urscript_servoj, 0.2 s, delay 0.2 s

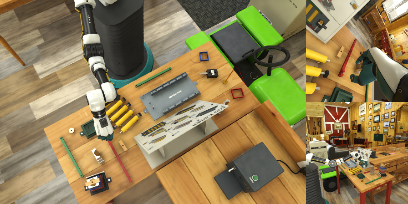R joints 64 30 52 9 -71 -11, 650 -573 95, 1 -25 -97, 97 -23 7, 23, tips 15 21 124, 16 73 125, 6 43 74, -10 40 66, -21 39 60. Torso joints 272. Base. Camera 996 -631 1315, -24 26 -93, 68 73 3
servoj([1.1149, 0.5267, 0.9083, 0.1618, -1.2347, -0.1882])
rq_move(194)
set_thumb([0.015, 0.021, 0.124])
set_index([0.016, 0.073, 0.125])
set_middle([0.006, 0.043, 0.074])
set_ring([-0.010, 0.040, 0.066])
set_little([-0.021, 0.039, 0.060])
set_torso([0.272])
set_base([0.000, 0.000, 0.0000])

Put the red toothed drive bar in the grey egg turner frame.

servoj([1.0962, 0.5413, 0.8753, 0.1961, -1.1686, -0.2501])
rq_move(239)
set_thumb([0.015, 0.027, 0.123])
set_index([0.015, 0.065, 0.124])
set_middle([0.007, 0.043, 0.074])
set_ring([-0.010, 0.040, 0.065])
set_little([-0.021, 0.038, 0.060])
set_base([0.000, 0.000, -0.0002])
